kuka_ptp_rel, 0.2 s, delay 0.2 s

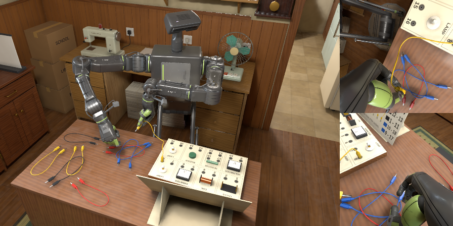R joints 108 66 -123 101 114 -48 14, 445 -263 892, -40 31 -86, 90 32 -29, 12, tips 17 28 106, 17 66 107, 6 43 74, -10 40 66, -21 39 59. L joints 91 -2 -88 96 89 -80 -120, 374 -163 945, 48 -53 -70, 62 -36 70, 0, tips 15 -36 124, 16 -57 126, 7 -45 63, -10 -42 57, -22 -41 51. Torso joints 381. Base. Camera 1494 65 1827, -81 -6 -58, -8 100 1

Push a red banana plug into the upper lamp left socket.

R: PTP_REL {A1 0.88, A2 -2.38, A3 -0.78, A4 -0.21, A5 -17.35, A6 -3.69, A7 22.01}
R: GRIP(11.8)
L: PTP_REL {A1 0.08, A2 -0.07, A3 0.45, A4 -1.10, A5 1.98, A6 -2.10, A7 13.25}
